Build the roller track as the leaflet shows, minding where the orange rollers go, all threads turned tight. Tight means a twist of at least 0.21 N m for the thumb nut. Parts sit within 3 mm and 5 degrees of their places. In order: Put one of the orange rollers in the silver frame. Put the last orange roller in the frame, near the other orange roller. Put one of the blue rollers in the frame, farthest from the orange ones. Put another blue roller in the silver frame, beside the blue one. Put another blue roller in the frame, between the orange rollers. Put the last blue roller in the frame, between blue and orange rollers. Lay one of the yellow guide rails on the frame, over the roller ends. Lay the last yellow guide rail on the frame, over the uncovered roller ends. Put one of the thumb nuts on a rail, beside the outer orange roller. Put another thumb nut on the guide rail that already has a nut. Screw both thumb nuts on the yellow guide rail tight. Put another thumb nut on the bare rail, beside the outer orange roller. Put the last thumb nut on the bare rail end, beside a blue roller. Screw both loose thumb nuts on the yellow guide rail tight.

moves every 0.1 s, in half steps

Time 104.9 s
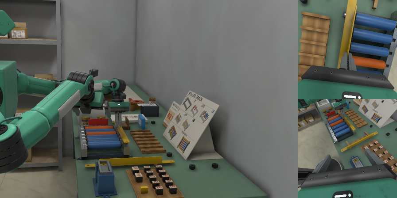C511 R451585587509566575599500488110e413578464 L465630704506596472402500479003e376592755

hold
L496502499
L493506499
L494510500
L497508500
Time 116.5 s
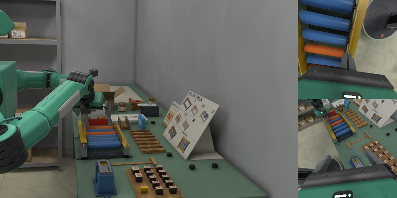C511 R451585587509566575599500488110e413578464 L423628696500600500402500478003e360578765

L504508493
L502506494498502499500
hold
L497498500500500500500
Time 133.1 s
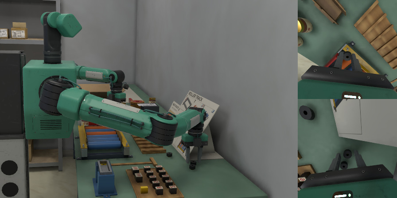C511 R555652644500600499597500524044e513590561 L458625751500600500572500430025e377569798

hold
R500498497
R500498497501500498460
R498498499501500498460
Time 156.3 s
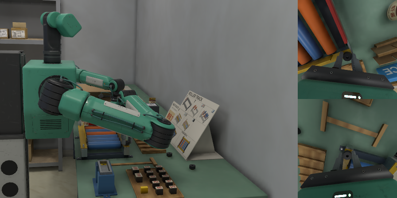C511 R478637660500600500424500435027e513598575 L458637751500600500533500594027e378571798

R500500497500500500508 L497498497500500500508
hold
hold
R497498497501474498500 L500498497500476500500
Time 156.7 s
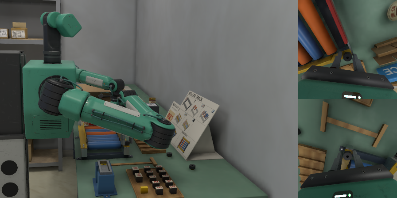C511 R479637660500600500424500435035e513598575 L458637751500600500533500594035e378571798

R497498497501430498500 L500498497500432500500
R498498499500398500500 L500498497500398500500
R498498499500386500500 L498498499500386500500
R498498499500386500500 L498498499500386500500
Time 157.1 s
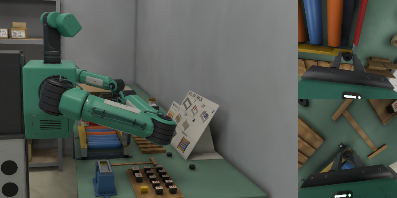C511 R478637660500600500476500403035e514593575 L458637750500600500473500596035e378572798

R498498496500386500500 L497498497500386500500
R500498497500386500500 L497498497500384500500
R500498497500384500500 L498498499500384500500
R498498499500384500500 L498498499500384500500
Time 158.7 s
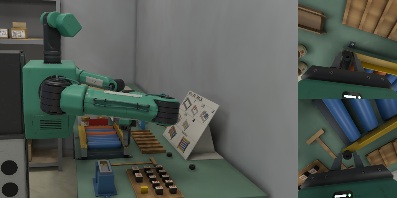C511 R478637660500600500509500600035e517576576 L458637751500600500541500409035e378572798

R498498499500386500500 L500498497498384499500
R498500499500384500500 L500498497498386499500e503494503
R498498496500384500500 L498498499500386500500
R498498496500384500500 L498496499500384500500
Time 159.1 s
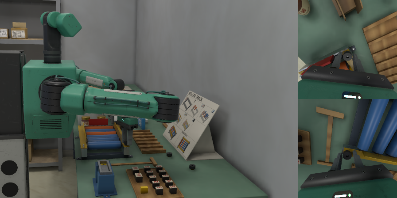C511 R478637660500600500433500574035e517573576 L458637751500600500595500468035e378571798

R500498497500386500500 L497498497500384500500
R498500499501386498500 L497498497500384500500
R498498499501386498500 L498498499500386500500
R498498499498408499500 L498498499500410500500
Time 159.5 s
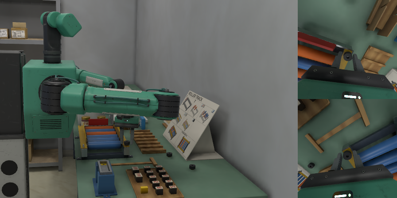C511 R478637660500600500400500502035e517571576 L458637750500600500588500548035e378572798

R498498499498454499500 L498498499500454500500
R497500497500488500500
hold
R500498497500500500465 L498498496500500500465
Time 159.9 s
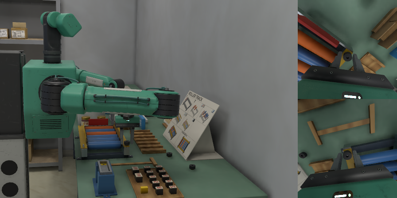C511 R478637660500600500402500481035e517570577 L458637751500600500576500565035e378572798

hold
R498498499
hold
R498498499501524498500e501496498 L498498496500526500500
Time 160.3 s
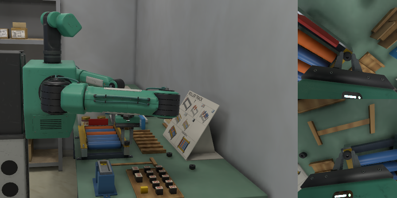C511 R478637660500600499402500481025e517570577 L458637751500600500576500565026e378572798

R498498499501568498500 L498498496500570500500
R498498499500602500500 L497498497500602500500
R498498499500614500500 L495498496500614500500
R498498499500616500500 L495498496500616500500
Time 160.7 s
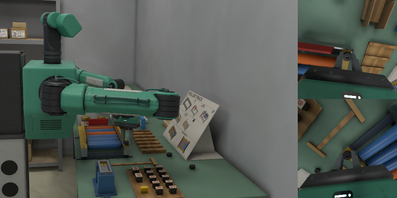C511 R478637660500600500409500541025e517571577 L458637751500600500599500510025e378572798

R498498499501616498500 L495498496502618501500
R500498497501614498500 L495498496502618501500
R500498497500616500500 L495498496502616501500
R500498497500616500500 L495498496502616501500e503498503
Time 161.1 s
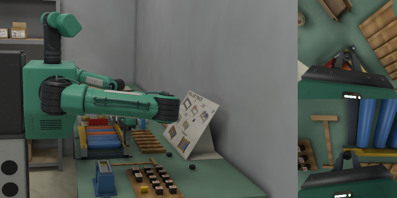C511 R478637660500600500469500595025e517575576 L458637751500600500575500434025e378572798

R500498497501614498500 L495498496502616501500
R500498497501614498500 L495498496502616501500
R500498497501614498500 L495498496502616501500
R500498497501616498500 L494498498503618500500
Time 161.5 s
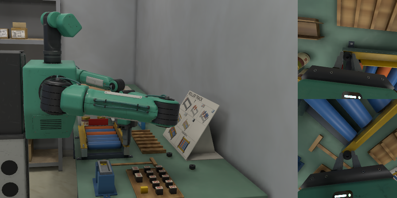C511 R478637660500600500548500588025e517578576 L458637751500600499503499400025e378572798

R500498497501616498500 L494498498503618500500
R500498497501614498500e498512499 L494498498503616500500
R500498497501614498500 L494498498502616501500
R500498497501616498500 L494498498502616501500
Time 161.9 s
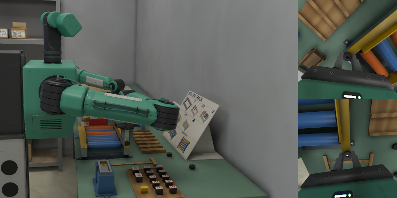C511 R478637660500600500597500525025e516581575 L458637750500600499429500430025e378572798

R500498497501616498500 L496498499503618500500
R500498497500616500500 L496498499503618500500
R498498496500616500500 L496498499503618500500
R498498496500614500500 L496498499503616500500
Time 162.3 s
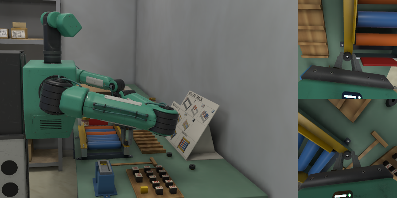C511 R478637660500600500584500445025e516586575 L458637750500600499400500505026e378572798

R498500496500614500500 L496498499503616500500
R498500496500614500500 L497498497503616500500
R498500496500616500500 L497498497503618500500
R498500496500616500500 L497498497503618500500e503496503
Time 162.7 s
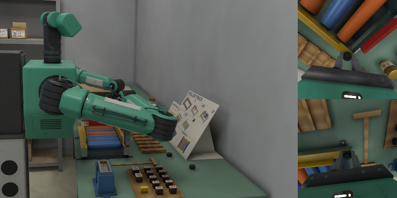C511 R478637660500600500517500401025e514591575 L458637750500600500436500577026e378572798

R498500496500614500500 L497498497502616501500
R498500496500614500500 L497498497502616501500
R500500497500616500500e495522503 L497498497502614501500
R500500497500592500500 L497498497503590500500
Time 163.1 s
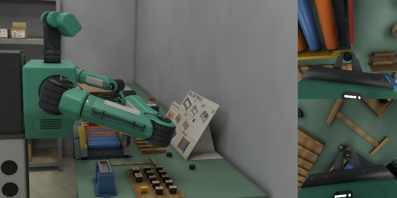C511 R478637660500600500439500420025e513596575 L458637751500600499513501599025e378572798

R500500497500546500500 L497498497503548500500
hold
hold
R500498497500500500500
hold
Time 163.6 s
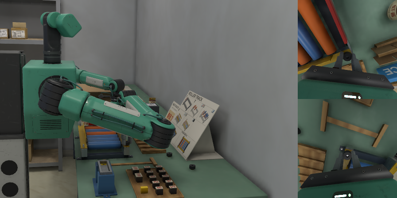C511 R478637660500600500424500435025e513597575 L458637751500600500534500594025e378572798

hold
R500498497500500500510 L497498497500498500510
hold
hold
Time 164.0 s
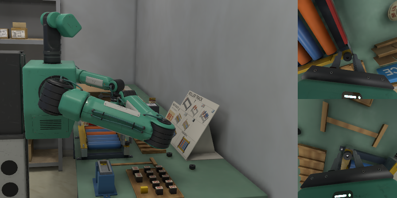C511 R479637660500600500424500435035e513597575 L458637750500600499533500594035e378572798

hold
R497500497500474500500 L498498499500476500500
R497500497500432500500 L498498499500434500500
R498498499500402500500 L500498497500402500500
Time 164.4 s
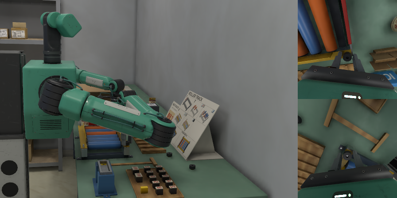C511 R478637660500600500447500415035e513596575 L458637751500600500504500600035e378572798

R498498499500390500500 L500498497500390500500
R498498499501388498500 L498498499500390500500
R497498497501390498500 L498496499500390500500
R497498497500390500500 L497496497500390500500
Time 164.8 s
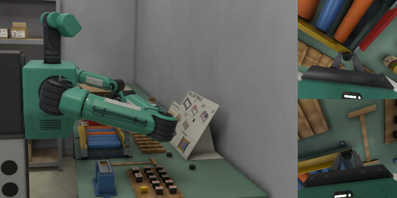C511 R478637660500600500523500403035e515591575 L458637751500600500432500573035e378572798

R498498499500390500500 L498498496500388500500e506498502
R498500499500388500500 L500498497500388500500
R500498497500388500500 L500498497498390499500
R500498497500390500500 L497498497498390499500
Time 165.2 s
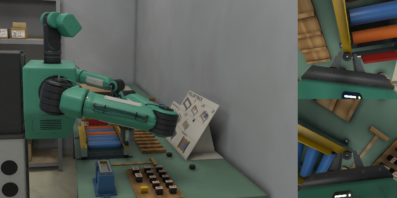C511 R478637660500600500586500449035e516586575 L458637750500600500400500503035e379572798

R498498499500390500500 L498498499500390500500
R498498499500390500500 L498498499500390500500
R498498499500388500500 L498498499500388500500
R498498499500388500500e504474501 L498498499500388500500
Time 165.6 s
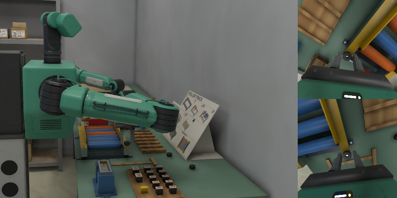C511 R479637660500600500597500525035e516582575 L458637751500600500428500430035e378572798

R497498497500388500500 L498498496500390500500
R497498497500390500500 L497498497500390500500
R498498496500390500500 L498498499500390500500
R498498499500388500500 L498496499500388500500
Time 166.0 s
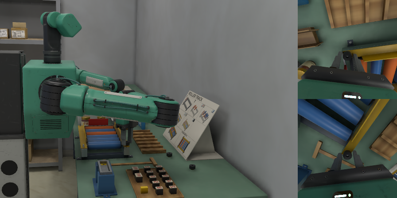C511 R478637660500600500550500587035e517578576 L458637751500600500499500400035e378572798

R498500499500390500500 L500498497500390500500
R498500499500390500500 L498498499500390500500
R500498497500390500500 L498498499500388500500
R500498497500388500500 L498498499501388498500
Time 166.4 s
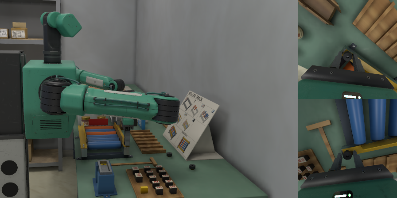C511 R478637660500600500474500596035e517575576 L458637751500600500571500429035e378572798

R498498499500390500500 L498498496501390498500
R498498499500414500500 L498498496500414500500
R498498499500454500500 L498498499500454500500
L498498499
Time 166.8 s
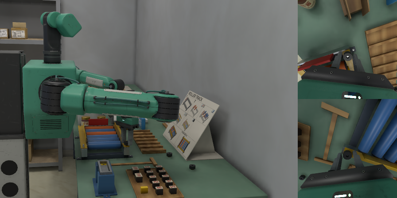C511 R479637660500600500430500572035e517573576 L458637751500600500596500472035e378573798

hold
R497498497500502500465 L500496497500502500465
hold
L498498499
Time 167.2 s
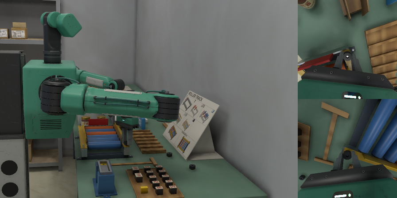C511 R478637660500600500431500572025e517573576 L458637750500600500596500471026e378573798

hold
R500498497500522500500 L497498497500522500500
R500498497500562500500 L497498497500560500500
R500500497500594500500 L497498497500590500500
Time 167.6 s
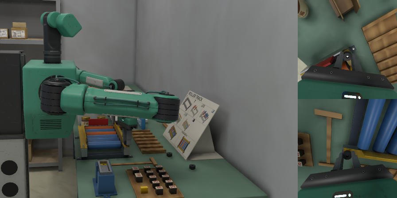C511 R478637660500600500454500589025e517574576 L458637750500600500585500447026e378573798

R500500497500604500500e500508497 L497498497500600500500e503494503
R500500497501604498500 L497498497500602500500
R500500497501606498500 L497498497502604501500
R500498497500606500500 L497498497502604501500
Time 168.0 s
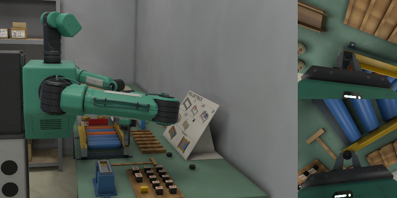C511 R478637660500600500527500596025e517576576 L458637751500600500528500404026e378572798

R500500497502606501500 L497498497500602500500
R498500499500606500500 L497498497501602498500
R498500499501606498500 L497498497503602500500
R500500497501606498500 L497498497502602501500
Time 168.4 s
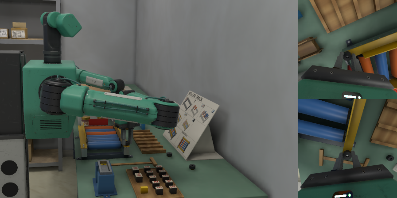C511 R478637660500600500586500552025e517580575 L458637751500600500457500410026e378572798

R500500497500606500500 L497498497502602501500
R500500497500606500500 L497498497502602501500
R500500497501606498500 L497498497502602501500
R500500497500606500500 L497498497503602500500
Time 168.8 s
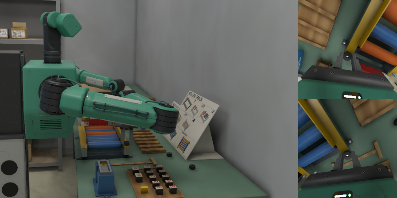C511 R478637660500600500598500478025e516584575 L458637751500600500408500461026e378572798

R500500497500606500500 L495498496503602500500
R500500497500606500500 L495498496502602501500
R500500497500606500500e497514500 L495498496500602500500
R500500497500606500500 L495498496500602500500
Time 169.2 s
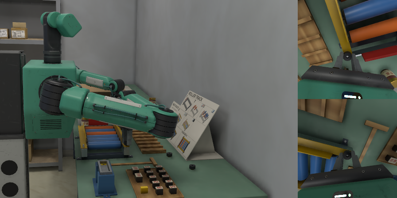C511 R478637660500600500556500417025e515588575 L458637751500600500405500532026e378572798

R500500497500606500500 L495498496502602501500
R500500497500606500500 L495498496502602501500
R500500497500606500500 L495498496502602501500
R500500497501584498500 L495498496500582500500
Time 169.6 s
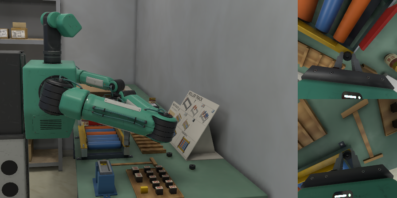C511 R478637660500600500485500401025e514592575 L458637751500600500449500586026e378572798

R500500497501544498500 L495498496500544500500
hold
hold
R500500497500538500500
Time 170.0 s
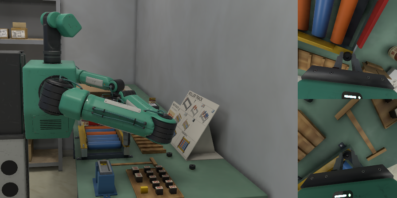C511 R478637660500600500473500404025e514593575 L458637751500600500459500591026e378572798

R500500497500568500500
R500500497500556500500
R497500497500526500500
hold
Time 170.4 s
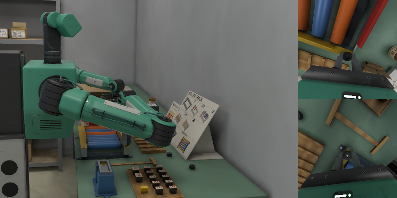C511 R479637660500600500445500416026e513595575 L458637751500600500459500591026e378572798

hold
R497500497500538500500
R497500497500568500500 L497498497500502500500
R498500499500556500500
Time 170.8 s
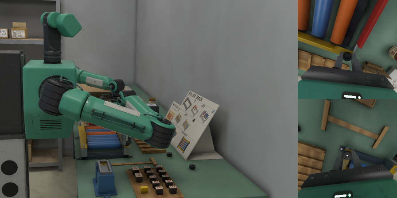C511 R478637660500600500424500435028e513597575 L458637751500600500459500591026e378572798

hold
hold
hold
R500498497500502500510
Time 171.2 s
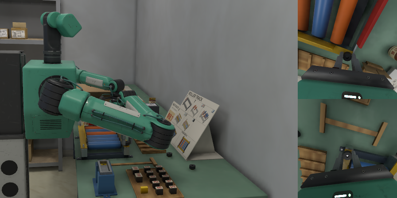C511 R478637660500600499421500439027e512598575 L458637751500600500459500591026e378572798

R500498497500502500508
hold
hold
R497498497503476500500
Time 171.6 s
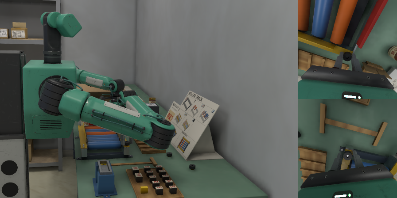C511 R479637660500600499421500438035e513598575 L458637751500600500459500591026e378572798

R497498497503436500500
R498498499500404500500
R498498499498392499500
R498500499500414500500
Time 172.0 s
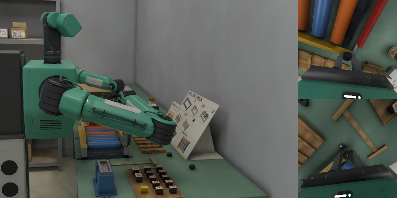C511 R479637660500600500475500403035e514594575 L458637751500600500459500591026e378572798

R497498497500456500500
hold
hold
R500500497501500498465
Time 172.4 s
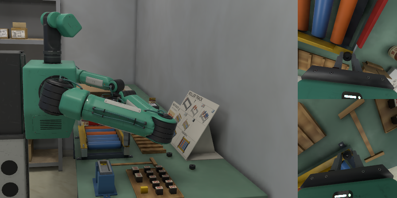C511 R478637660500600500486500401035e514593575 L458637751500600500459500591026e378572798

hold
hold
hold
R498498496500520500500
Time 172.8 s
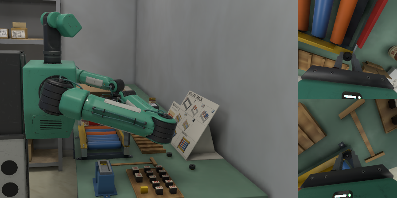C511 R478637660500600500485500401027e514593575 L458637751501600500459500591026e378572798

R498498496500556500500
R498498496500564500500
R500500497500538500500
hold
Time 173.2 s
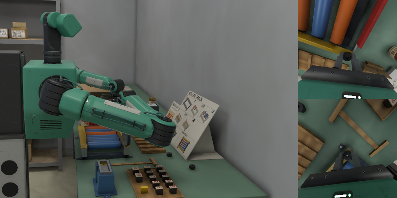C511 R478637660500600500456500410025e513595575 L458637751501600500459500591026e378572798

hold
R498500496500504500513 L497498497500500500512
hold
R498498499
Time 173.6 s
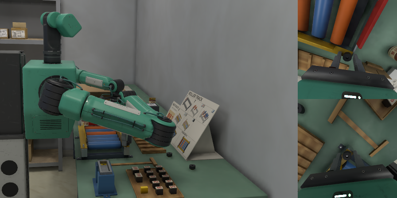C511 R478637660500600500455500411038e513596575 L458637750501600500459500591038e378572798

hold
hold
hold
R497484497500498500500e506484500 L500484497500498500500
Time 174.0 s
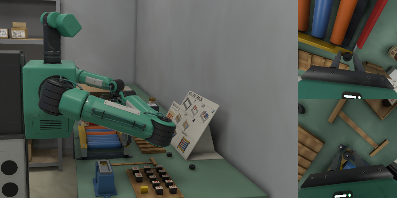C511 R478637660500600500454500411038e513595575 L458637750500600500459500591038e378572798

R498466496500494500500e509468502 L500468497500494500500
R501438496501488498500e516430503 L501442496500488500500
R507422492500486500506e516422500 L504426490500482500506
R522430484500482500500e510438482 L513436479500480500500e533502505
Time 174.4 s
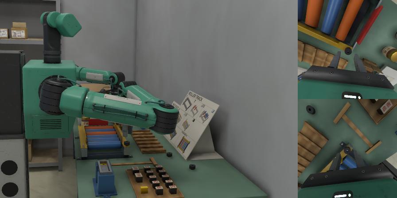C511 R480624659500600500462500408044e516584575 L459625749501600500450501587044e378571798

R538454472500478500500 L525464466500476500500
R563476459500474500500 L545484449500472500500
R579492450500472500500 L557494433500468500500
R590498440500468500500 L566498422500464500500
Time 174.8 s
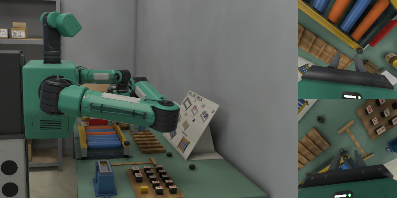C511 R493620651500600500480500402044e516579564 L469623739500600500433500575044e394576798

R595498437500468500500 L570498418500460500500
R597498436500466500500 L568498416500460500500e633532468
R598498437500466500500 L568500416500460500500
R597498436500466497500 L571498416500460500500
